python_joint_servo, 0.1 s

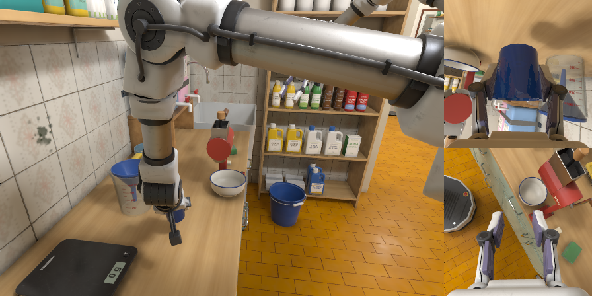R joints 130 3 82 47 -64 37, 623 -124 346, -6 69 -72, 93 30 21, 40. L joints 109 31 99 -68 32 14, 602 349 95, 57 -38 -72, 45 89 -12, 54. Torso joints 817. Camera 51 615 537, 72 -57 -40, -61 -79 1
right.servo_j([2.262, 0.059, 1.430, 0.821, -1.115, 0.650])
right.gripper.move(0.040)
left.servo_j([1.909, 0.540, 1.730, -1.180, 0.552, 0.248])
left.gripper.move(0.054)
torso.move(0.817)

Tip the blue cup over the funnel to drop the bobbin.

right.servo_j([2.261, 0.059, 1.429, 0.821, -1.115, 0.651])
left.servo_j([1.981, 0.504, 1.724, -1.118, 0.636, 0.514])
left.gripper.move(0.044)
